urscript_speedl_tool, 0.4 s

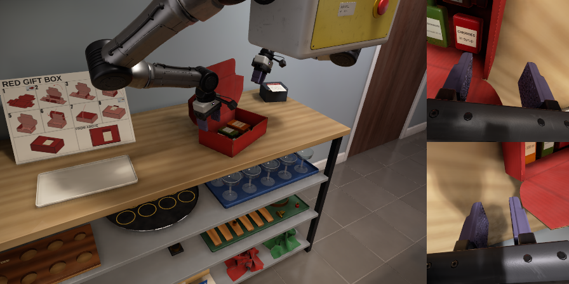R 206 445 1279, -29 88 -37, -55 -47 -69, 30. L -7 494 958, 11 98 14, -62 17 -77, 61. Base. Camera 622, 1 52 86, 100 -2 0

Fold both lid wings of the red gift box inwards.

speedl(in_tool([0.001, 0.000, 0.001, 0.00, 0.00, 0.00]), a=5) # right
rq_move(254) # right
speedl(in_tool([-0.009, 0.082, -0.039, 0.27, 0.01, 0.00]), a=5) # left
rq_move(197) # left
set_base([0.000, 0.000, 0.000])
